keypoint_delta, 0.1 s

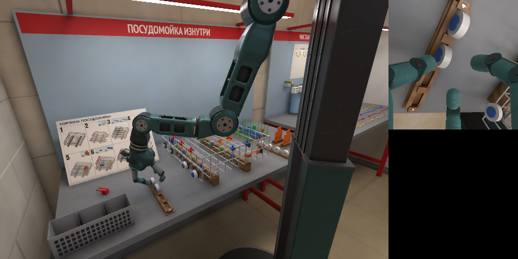R -174 428 638, 26 92 29, 82 -37 44, 48, tips 0 -32 152, 28 16 153, -28 16 153. Base. Camera 505, -1 34 94, 100 4 0

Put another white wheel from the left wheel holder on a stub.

R497503494488503497497503502t500500500i500499500m500500500 B500500500
